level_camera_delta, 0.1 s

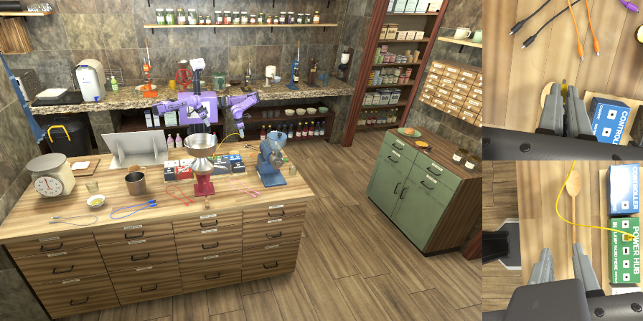R -240 858 1891, 39 91 14, 35 0 -94, 27. L 20 958 1912, 19 98 5, 23 0 -97, 8. Base. Camera 1128, 1 53 85, 100 -1 0

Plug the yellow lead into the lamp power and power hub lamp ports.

R497500499500500500500 L497500499500500500492 B500500455
